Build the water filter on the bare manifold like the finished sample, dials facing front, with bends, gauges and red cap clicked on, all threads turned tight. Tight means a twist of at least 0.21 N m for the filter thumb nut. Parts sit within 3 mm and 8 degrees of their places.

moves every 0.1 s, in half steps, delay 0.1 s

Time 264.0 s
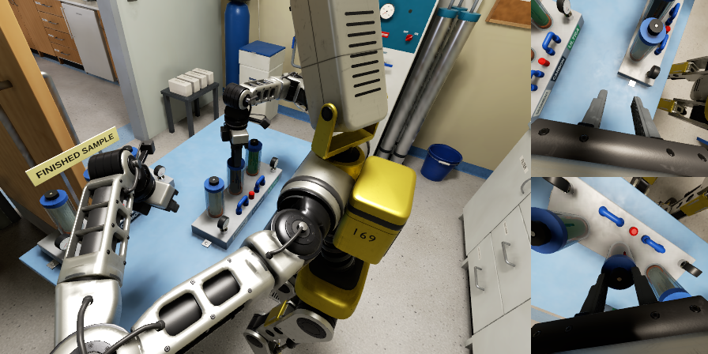C541 R487636419500600500546500411038e530595476 L451625358514588545596500471038e463588265

R500500500500488500500
R500500500500542500500e504490503
R500500500500580500500
R500500500500600500500
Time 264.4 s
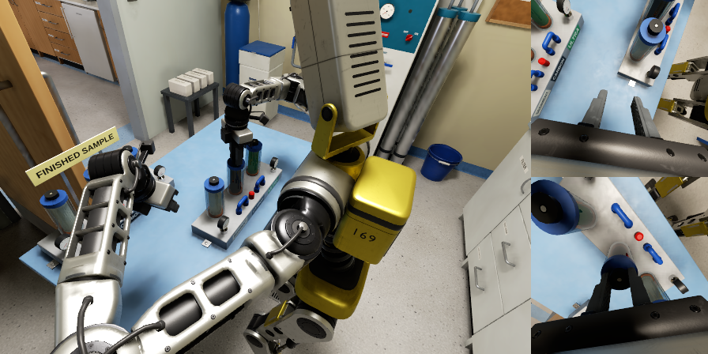C541 R487636419500600500542500409027e530594476 L451626358514588545596500471038e463589265

R500500500500606500500
R498500501500608500500
R498500501500608500500
R498500501500608500500
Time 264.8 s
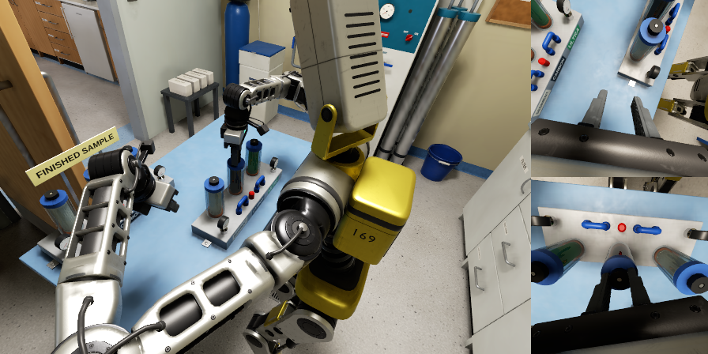C541 R487636419500600500464500407027e530593476 L451625358514588545596500471038e463589265

R498500501500608500500
R500500500500608500500e504486503
R498500501500608500500
R498500501500608500500
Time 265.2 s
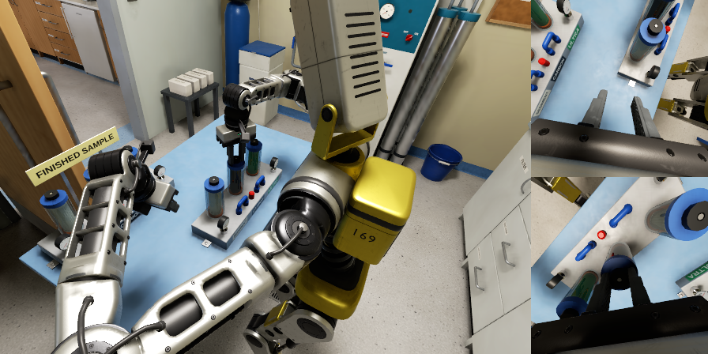C541 R487636419500600500407500463027e531591476 L451625359514588545596500471038e463588265

R498500501501608502500
R500500500501608502500
R500500500501608502500
R500500500501606502500
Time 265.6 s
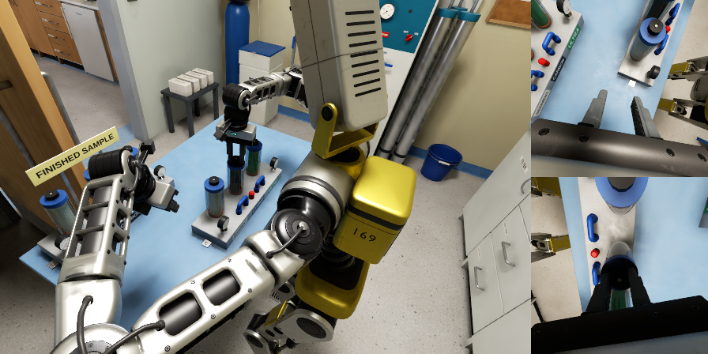C541 R487636419500600500409500542027e531590476 L451625359514588545596500471038e463588265

R500500500501606502500e503488501
R500500500501608502500
R500500500501608502500
R500500500501608502500
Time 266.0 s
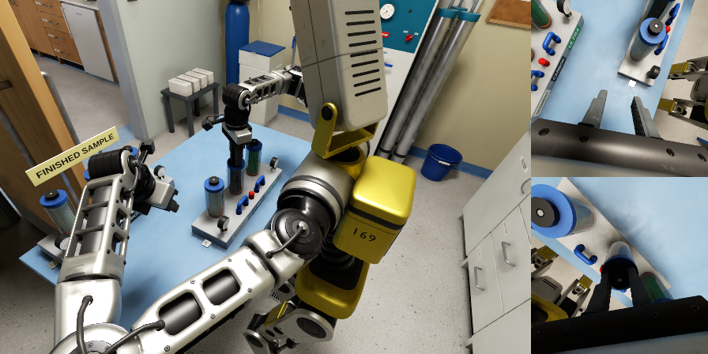C541 R487636419500600500468500595027e531588476 L451625359514588545596500471038e463588265

R500500500501608502500
R500500500501608502500e501486497
R500500500500608500500
R500500500500608500500
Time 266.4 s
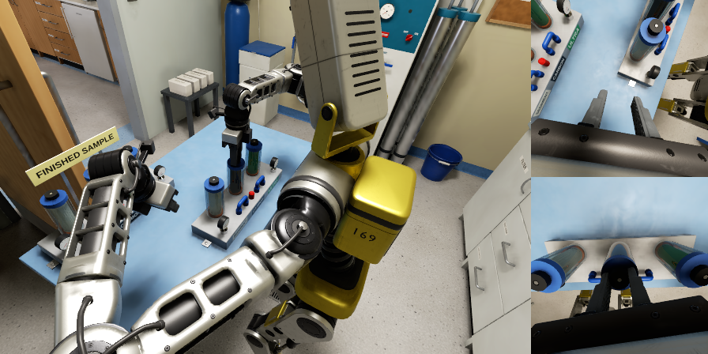C541 R487636419500600500547500588027e532586476 L451625358514588545596500471038e463588265

R500500500500608500500
R500500500500608500500
R500500500500606500500e501484497
R500500500500604500500
